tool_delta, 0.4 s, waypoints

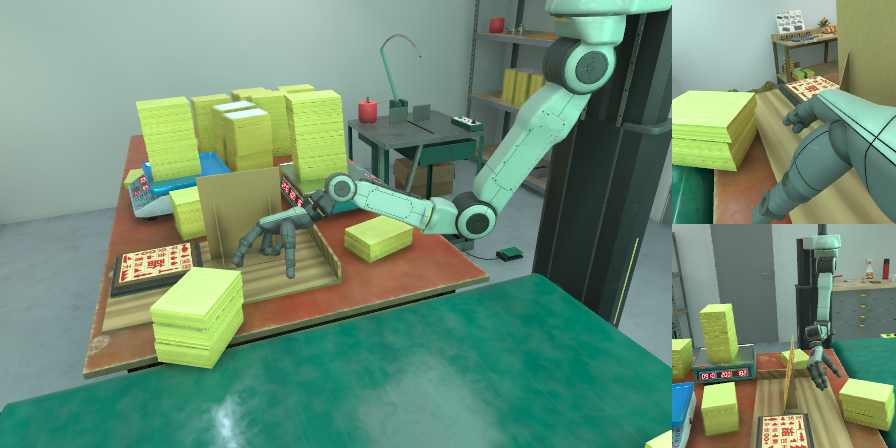R -192 573 955, -29 75 -60, -93 -8 36, 115, tips 20 -14 147, 31 126 149, 8 126 150, -13 48 79. Base. Camera 1439, -2 44 90, 100 4 0

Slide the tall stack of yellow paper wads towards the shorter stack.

R535538546507519490500t499499499i500500500r500500500 B500500500
